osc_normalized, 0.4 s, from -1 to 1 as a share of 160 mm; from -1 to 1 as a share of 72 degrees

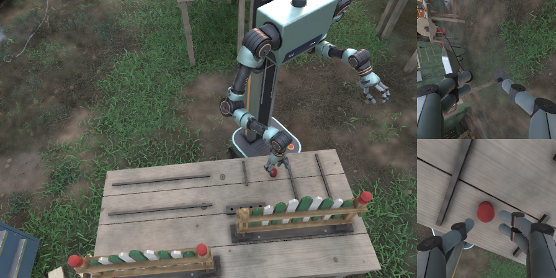R 395 -350 79, 0 0 -100, 0 -100 0, 37, tips 0 -28 145, 12 27 146, -12 26 146. L 456 264 208, 77 4 -64, -64 -1 -77, 48, tips 0 33 145, 12 -32 146, -12 -32 146. Base. Camera 813 -914 1323, -50 26 -82, 56 83 -8

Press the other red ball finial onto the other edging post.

[0.000, 0.005, -0.103, 0.001, -0.003, 0.004, 0.21, 0.000, -0.037, 0.000, 0.000, 0.033, 0.000, 0.000, 0.046, 0.001, 0.000, 0.000, 0.000, 0.000, 0.000, 0.000, 0.23, 0.000, 0.000, 0.000, 0.000, 0.000, 0.000, 0.000, 0.000, 0.000, 0.000, 0.000, 0.000]
